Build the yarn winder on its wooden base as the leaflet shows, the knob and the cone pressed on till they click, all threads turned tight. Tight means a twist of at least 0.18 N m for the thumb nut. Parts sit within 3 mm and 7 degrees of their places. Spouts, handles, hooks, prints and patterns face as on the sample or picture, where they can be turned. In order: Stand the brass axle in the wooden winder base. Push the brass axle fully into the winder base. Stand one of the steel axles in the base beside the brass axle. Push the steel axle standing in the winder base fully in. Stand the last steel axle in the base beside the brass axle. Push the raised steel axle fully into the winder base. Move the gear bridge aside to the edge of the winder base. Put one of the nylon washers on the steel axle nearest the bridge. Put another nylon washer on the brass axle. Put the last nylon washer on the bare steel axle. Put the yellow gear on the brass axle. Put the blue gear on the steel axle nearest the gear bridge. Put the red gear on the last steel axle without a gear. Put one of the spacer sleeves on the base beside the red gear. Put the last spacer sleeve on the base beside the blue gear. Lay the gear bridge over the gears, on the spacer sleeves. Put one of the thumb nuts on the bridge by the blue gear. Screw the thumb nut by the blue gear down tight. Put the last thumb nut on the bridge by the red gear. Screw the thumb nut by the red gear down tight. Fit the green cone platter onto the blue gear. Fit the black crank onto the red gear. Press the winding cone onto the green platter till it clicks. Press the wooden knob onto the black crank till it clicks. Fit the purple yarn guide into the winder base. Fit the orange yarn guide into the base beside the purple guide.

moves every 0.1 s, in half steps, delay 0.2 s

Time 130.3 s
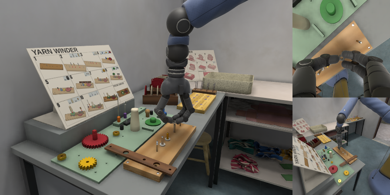C517 R526582419500600500596499529005t500483659i515510660m485512661e616437391

hold
hold
R502498499
R504498500503500501500
R504500500
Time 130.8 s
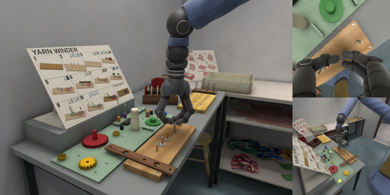C517 R526582419500600500596500529005t500483659i515510660m485512661e616438391

R504500499
R504500499
R502502499
R501502497
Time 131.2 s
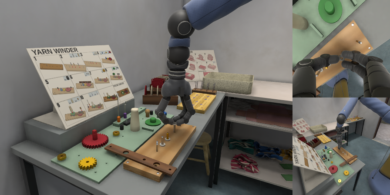C517 R527583420500600501596500529005t500483659i515510660m485512661e617438391

R501502497
R501502497t500503498
R501502497t500502498i500498499
R501504497
